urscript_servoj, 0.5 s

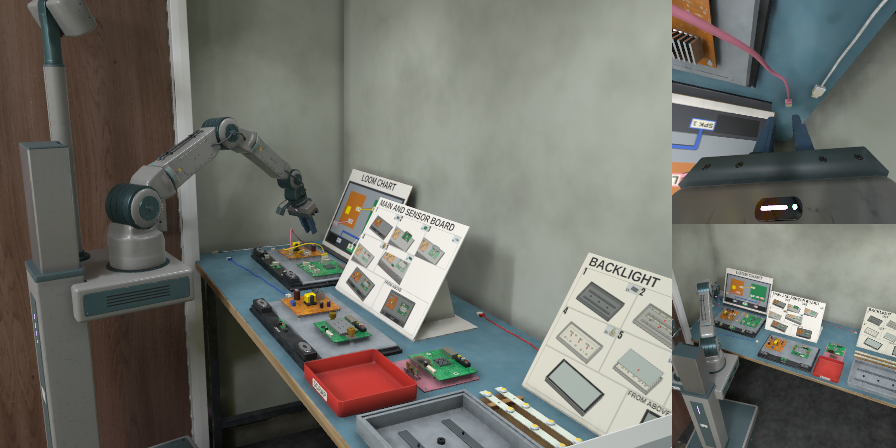R joints -25 59 -7 68 4 27 4, 763 258 886, 44 11 -89, -25 97 -1, 23. Torso joints 548. Base. Camera -392 -1655 1431, 54 81 -23, 83 -55 0
servoj([-0.4319, 1.0272, -0.1200, 1.1839, 0.0779, 0.4713, 0.0758])
rq_move(202)
set_torso([0.548])
set_base([0.000, 0.000, 0.0000])

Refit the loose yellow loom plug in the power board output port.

servoj([-0.2830, 0.7536, -0.0285, 1.4378, 0.0472, 0.7005, -0.1614])
rq_move(209)
set_base([0.000, 0.000, 0.0002])
